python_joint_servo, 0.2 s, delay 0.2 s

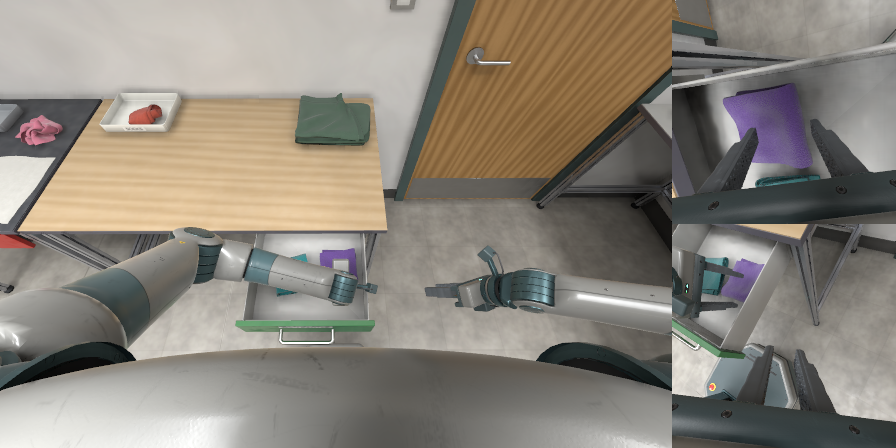R joints 27 72 -84 126 28 -33 57, 342 -276 860, 26 41 -87, 33 -89 -32, 30. L joints 42 11 -109 91 12 -76 16, 430 -14 716, 42 0 -91, -91 0 -42, 76. Torso joints 901. Base. Head 0 60. Camera 121 -3 1610, 50 0 -87, 0 -100 0
right.servo_j([0.466, 1.253, -1.470, 2.207, 0.492, -0.576, 1.002])
right.gripper.move(0.030)
left.servo_j([0.725, 0.199, -1.904, 1.593, 0.217, -1.319, 0.282])
left.gripper.move(0.076)
torso.move(0.901)
base.move(0.000, 0.000, 0.000)
head.move(0.001, 1.045)

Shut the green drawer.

left.servo_j([0.773, 0.225, -1.890, 1.721, 0.305, -1.394, 0.273])
